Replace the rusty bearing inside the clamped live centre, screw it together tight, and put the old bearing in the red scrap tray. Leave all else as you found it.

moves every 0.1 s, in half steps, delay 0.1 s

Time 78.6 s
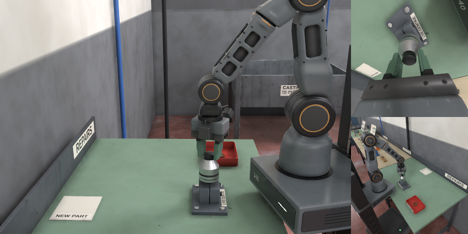C518 R522613506499600500594501465038e580501504

R500500500500382500500
R500500500500382500500
R500500500500392500462
R500500500500434500500
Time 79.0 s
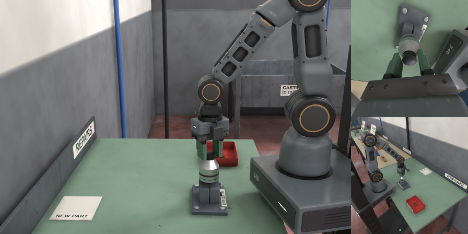C518 R522614507499600500591501542038e580501504

R500500500500478500500
hold
hold
hold
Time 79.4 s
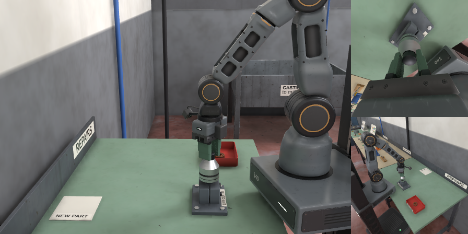C518 R522614506499600500567501575031e580501504

R500500500500508500500
R500500500500550500500
R500500500500594500500
R500500500500612500500
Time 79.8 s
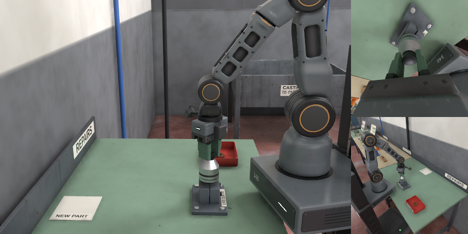C518 R522614506499600500578501562030e580501504

R500500500500616500500
R500500500500616500500
R500500500500616500500
R500500500500618500500
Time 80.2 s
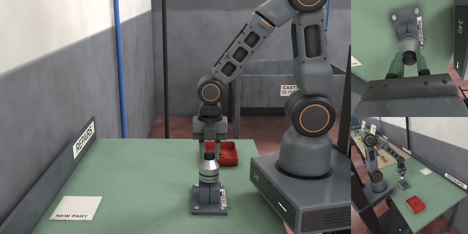C518 R522614506500600500598500480030e580501504

R500500500498618501500
R500500500501616502500
R500500500501616502500
R500500500500616500500
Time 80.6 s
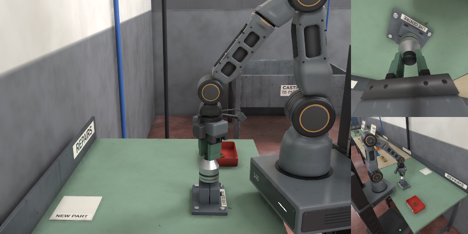C518 R522614506500600500546500411030e580501504

R500500500500616500500
R500500500501618502500
R500500500501618502500
R500500500500616500500
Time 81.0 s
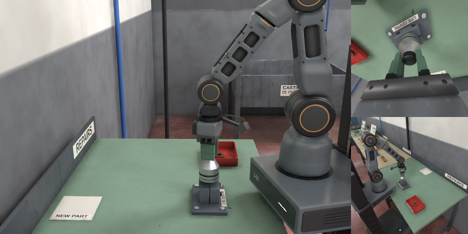C518 R522614506500600500459500409030e580501504

R500500500500616500500
R500500500500616500500
R500500500500616500500
R500500500501618502500
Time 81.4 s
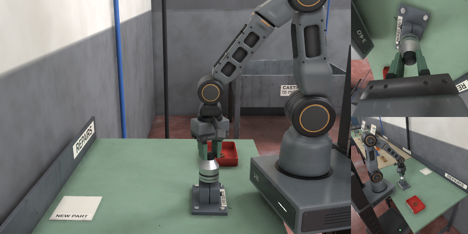C518 R522614506500600500403500474030e579501504

R500500500501618502500
R498500501501616502500
R498500501501608502510
R498500501501568502508
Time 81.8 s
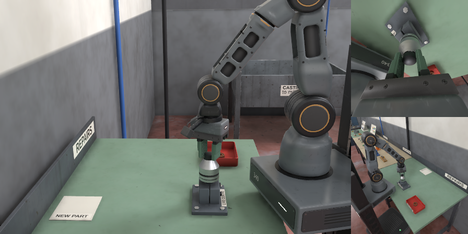C518 R522614506500600500420500560030e579501504

hold
hold
hold
R502500499500500500500
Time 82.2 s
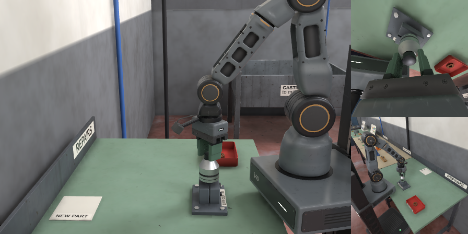C518 R521614506500600500441500581038e579501504

hold
hold
R500500500500450500500
R500500500500400500500
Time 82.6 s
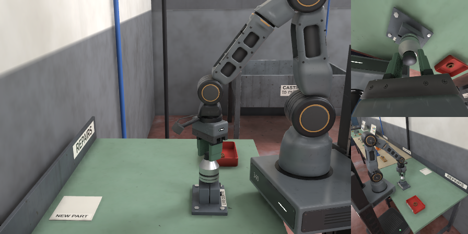C518 R522614506500600500441500581038e579501504

R500500500500386500500
R500500500500384500500
R500500500500382500500
R500498500500384500500
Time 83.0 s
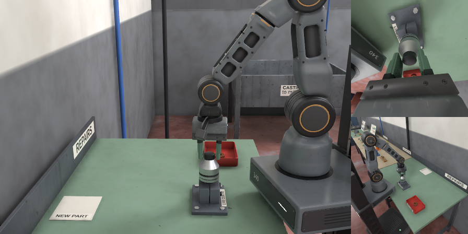C518 R522614506499600500400499501038e579501504

R500498500500384500500
R501500502500384500500
R501500502502384499500
R500500500502384499500
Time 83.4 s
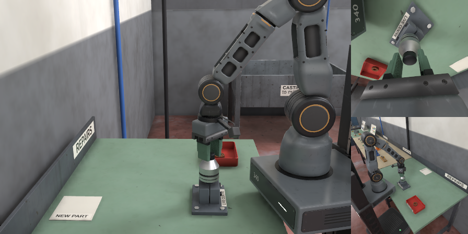C518 R522614506499600500437499423038e580501504

R500500500499382498500
R500500500499382498500
R500500500500384500500
R500500500500384500500
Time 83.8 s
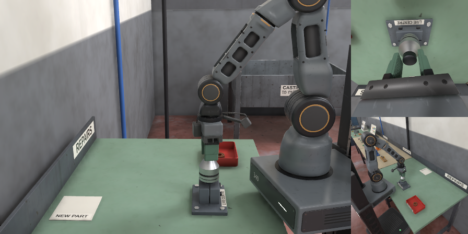C518 R522614506500600500521500402038e580501504

R500500500500384500500
R498500501500384500500
R498500501500384500500
R500500500500384500500
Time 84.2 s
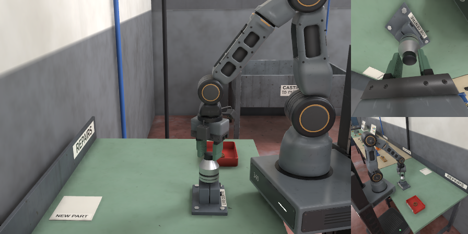C518 R522614507500600500589500455038e580501504

R500500500500384500500
R500500500500382500500
R500500500500382500500
R500500500500392500462
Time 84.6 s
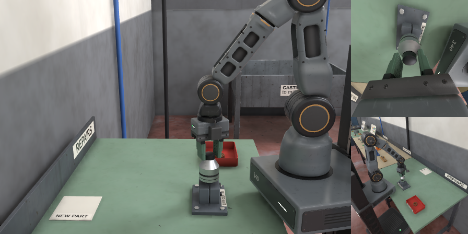C518 R522614507500600500591500542038e579501504

R500500500500434500500
R500500500500478500500
hold
hold
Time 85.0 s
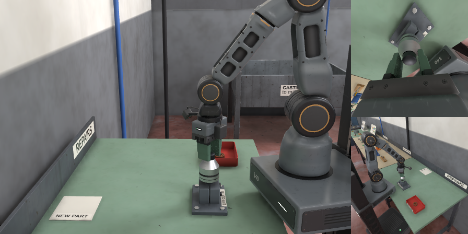C518 R522614506500600500567500574036e579501504

hold
hold
hold
R500500500500508500500
R500500500500550500500
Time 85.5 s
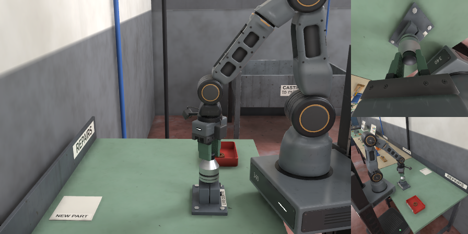C518 R522614506500600500567500574030e579501504

R500500500501594502500
R500500500501612502500
R500500500500616500500
R500500500500616500500
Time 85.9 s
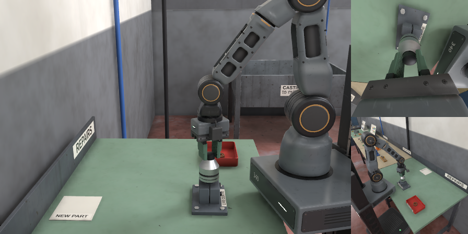C518 R522614506499600500597501524030e579501504

R500500500500616500500
R500500500500616500500
R500500500501616502500
R500500500501618502500
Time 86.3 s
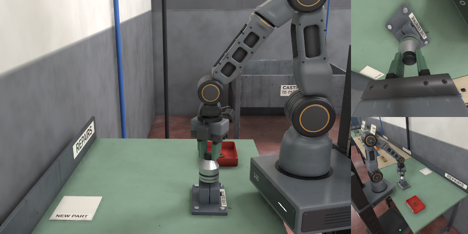C518 R522614506500600500580500440030e579501504

R500500500501618502500
R500500500501616502500
R500500500501616502500
R500500500501616502500
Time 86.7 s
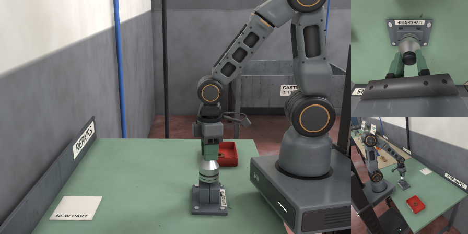C518 R522614506500600500503500400030e579501504

R500500500501616502500
R500500500500618500500
R500500500500618500500
R500500500500616500500
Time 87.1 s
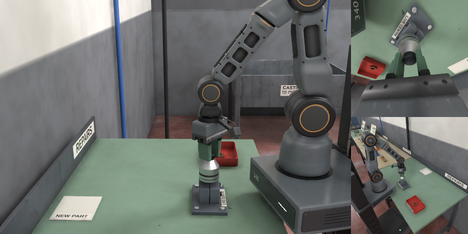C518 R522614506500600500424500435030e579501504

R500500500500616500500
R500500500500618500500
R500500500501618502500
R500500500501618502500
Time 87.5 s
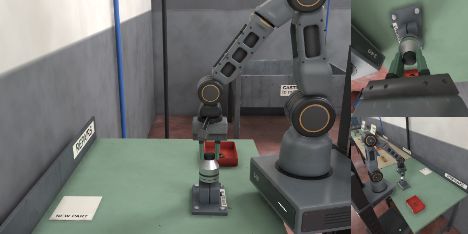C518 R522614506500600500402500518030e579501504

R500500500500612500500
R500500500500570500500
hold
R500500500500506500500
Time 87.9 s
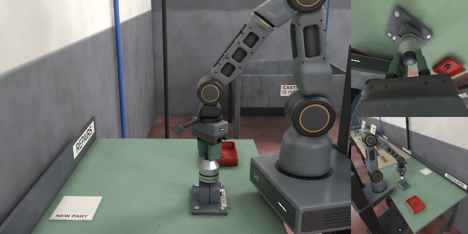C518 R522614506500600500439500579031e579501504

hold
R500500500500502500514
hold
hold
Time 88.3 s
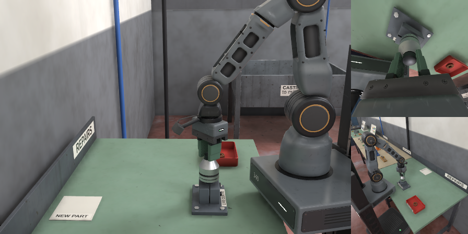C518 R521614506500600500440500580030e579501504

hold
hold
hold
R500496500500500500540
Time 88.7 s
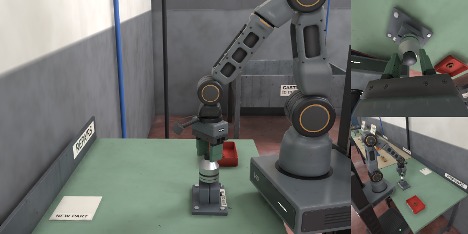C518 R522614506500600500441500581044e579501504

R500480500500500500540
R503458501500500500540
R512436500500500500532
R523424500
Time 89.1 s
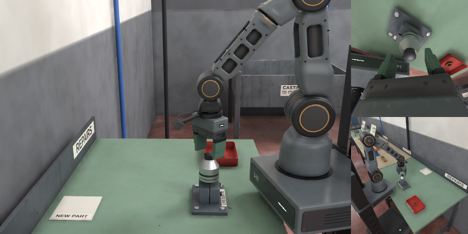C518 R522609506500600500441500581071e584501503

R537424498
R544432498
R538452497
R529472498
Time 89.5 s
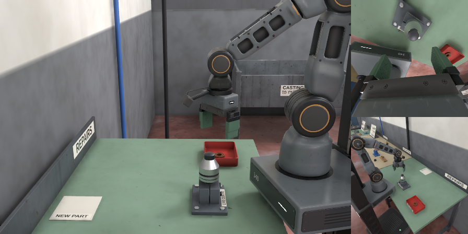C518 R529593506499600500441499581094e604502502

R516488499
hold
hold
hold
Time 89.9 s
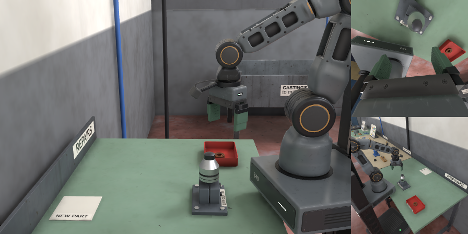C518 R533589506499600500441499581094e610504502

hold
hold
hold
hold
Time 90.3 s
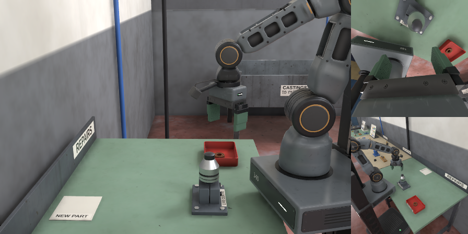C518 R533589506500600500441500581094e610504502

hold
hold
hold
hold
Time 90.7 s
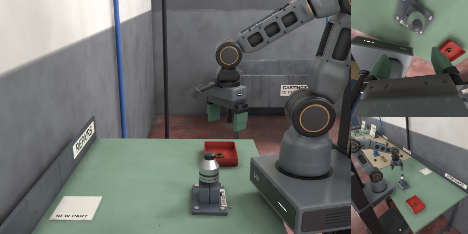C518 R533589506500600500441500581094e610504502

done
